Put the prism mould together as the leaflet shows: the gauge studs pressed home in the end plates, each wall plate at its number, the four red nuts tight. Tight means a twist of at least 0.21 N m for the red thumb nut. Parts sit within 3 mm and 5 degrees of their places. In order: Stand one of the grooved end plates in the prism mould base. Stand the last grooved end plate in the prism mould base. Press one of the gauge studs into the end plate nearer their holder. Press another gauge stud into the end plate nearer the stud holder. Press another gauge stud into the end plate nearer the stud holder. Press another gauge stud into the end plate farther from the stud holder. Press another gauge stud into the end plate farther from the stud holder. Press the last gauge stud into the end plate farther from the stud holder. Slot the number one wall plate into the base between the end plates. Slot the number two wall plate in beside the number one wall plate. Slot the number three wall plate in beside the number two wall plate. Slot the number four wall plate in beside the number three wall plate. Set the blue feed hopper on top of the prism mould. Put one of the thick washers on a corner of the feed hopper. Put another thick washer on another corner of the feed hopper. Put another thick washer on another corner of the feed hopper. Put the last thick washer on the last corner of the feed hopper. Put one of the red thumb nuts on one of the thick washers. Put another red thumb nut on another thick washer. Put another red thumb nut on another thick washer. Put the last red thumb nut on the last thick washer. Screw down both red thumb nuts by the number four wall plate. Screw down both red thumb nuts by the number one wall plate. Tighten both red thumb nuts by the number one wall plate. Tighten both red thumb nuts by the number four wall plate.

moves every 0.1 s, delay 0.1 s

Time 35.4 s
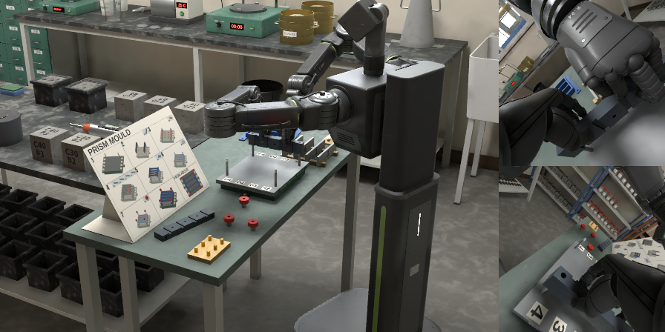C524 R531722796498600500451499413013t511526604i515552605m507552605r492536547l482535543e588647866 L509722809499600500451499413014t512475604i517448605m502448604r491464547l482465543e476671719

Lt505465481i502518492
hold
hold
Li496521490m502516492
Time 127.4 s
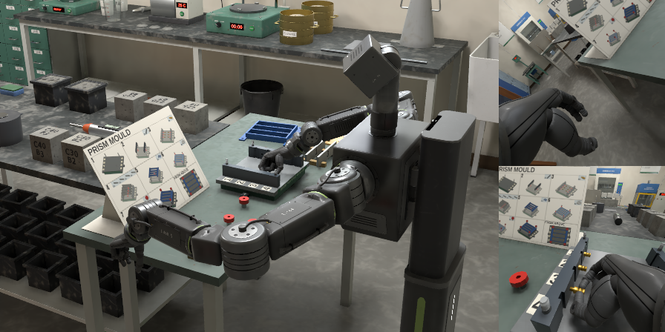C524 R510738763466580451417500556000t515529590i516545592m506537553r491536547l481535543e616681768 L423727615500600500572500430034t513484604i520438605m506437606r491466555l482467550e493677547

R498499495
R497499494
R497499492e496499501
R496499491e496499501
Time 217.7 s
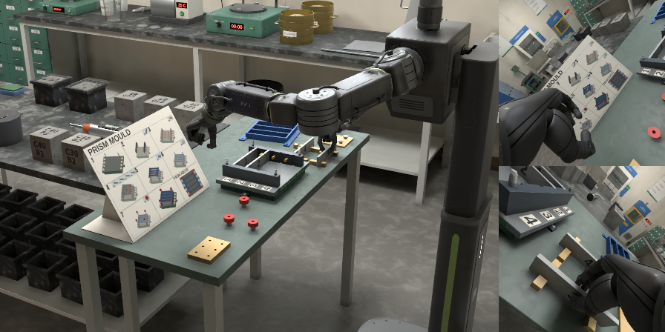C524 R566741825500600500413500549007t513528604i520548606m505547606r492533555l482533549e643654841 L465681691500600500572500431011t514477591i514444592m506463562r492466556l482467550e535631623

Rt500505500i500494499
Rt501507497i500497498m500496498
Rt502514495i498493497m499492497r500500498l501500498
Rt502519492i497490496m499490496
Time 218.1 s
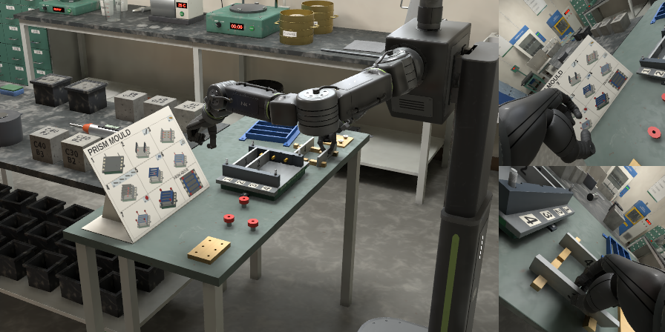C524 R566742825500600500413500549004t513529604i520546605m505546605r492533555l482533549e643654841 L465681691500600500572500431011t514477591i514444592m506463562r492466556l482467550e535632623

Rr500500497
Ri498490496l500500498
R501497500r500500498
R502492500m500491496r500500498l500500498
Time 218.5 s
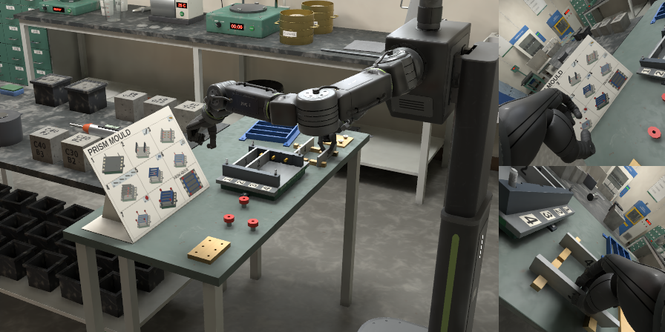C524 R566742825500600500413500549003t512530604i519545605m505546605r492533552l482533546e643654841 L465681691500600500572500431011t514477591i514444592m506463562r492466556l482467550e535632623

R499483498e499490504
R495472494500499500500r500500498l500501498
R488462488500499499500
R480453482499500498500
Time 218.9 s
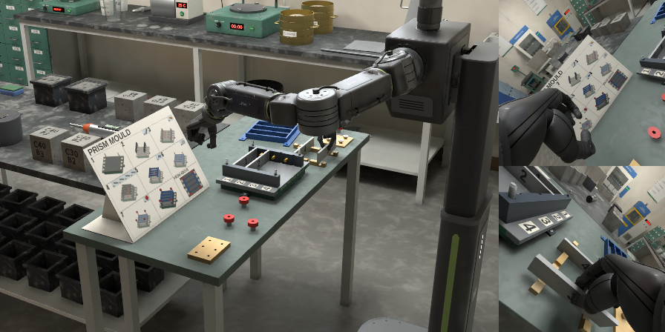C524 R564735824500600500413500549003t513530604i520545605m506546605r492533550l482534544e643650842 L465681691500600500572500431011t514477591i514444592m506463562r492466556l482467550e535632622

R472450476498500497500r500501498l500501498
R467450472498500497500
R462455468498500496500e458491499
R459463465498500497500e451494495
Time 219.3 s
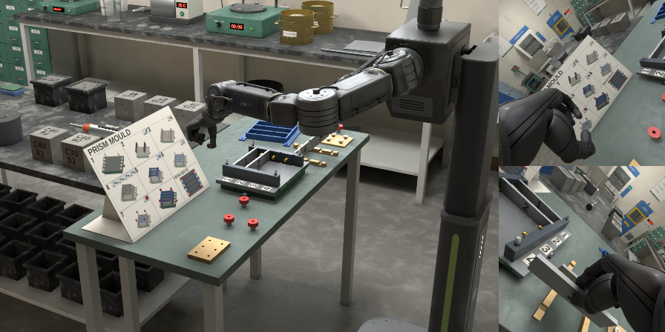C524 R554719816503600498413504549003t513530604i520545605m506546605r492534548l482535543e634647843 L465681691500600500572500431011t514477591i514444592m506463562r492466556l482467550e535632623

R456473462498500496500m498490495r500501500e443498489
R453484459498499497500e439504482
R450492457498499497500e437507476
R449499456498500497500e437509470
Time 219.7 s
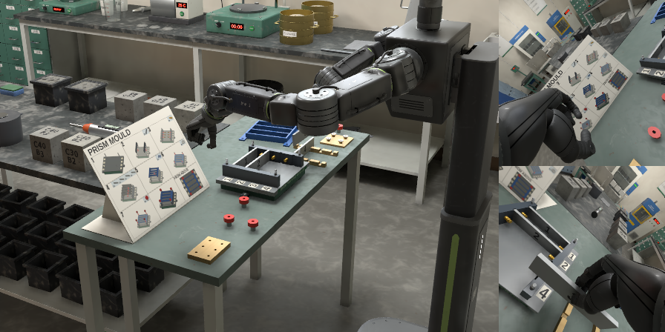C524 R539713803508600496413509548003t513530604i519545605m505545605r492535548l482535543e615648838 L465681691500600500572500431011t514477591i514444592m506463562r492466556l482467550e535631623

R449504456498500497500r500501499e439510465
R449508456498500497500e443512460
R453512460e449512458
R460515465499500498500
